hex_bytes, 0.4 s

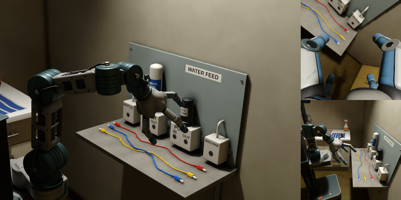R 79 538 1264, 51 75 41, 65 -3 -76, 145, tips 0 -82 158, 82 0 158, 0 82 158, -83 0 158. Base. Camera 1698, 1 34 94, 100 -4 0

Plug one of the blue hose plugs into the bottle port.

AB755CC1BA297717104F68008E07FF7408008018007418018C0800801800800800
